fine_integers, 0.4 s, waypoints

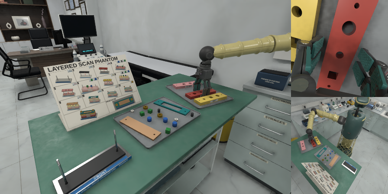R 574 -543 33, 0 -1 -100, 83 -56 1, 71. Camera 404 385 431, 48 -75 -44, -85 -53 -2
57406,-54348,3339,27659,14636,-50,7073

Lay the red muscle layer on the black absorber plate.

57411,-54361,3111,27666,14640,-48,4368
